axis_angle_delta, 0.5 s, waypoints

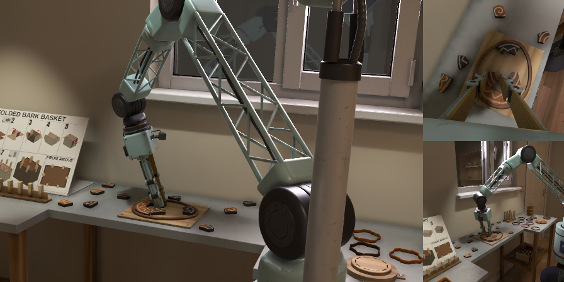R 582 -553 38, -30 -8 -95, -26 97 0, 39. Base. Camera -64 946 586, 29 -93 -21, -95 -31 5

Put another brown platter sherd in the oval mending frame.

position: 0.0 0.0 0.3; rotation: -0.13 -0.99 0.00 0.5; gripper: 5.4
base: 0.0 0.0 0.0
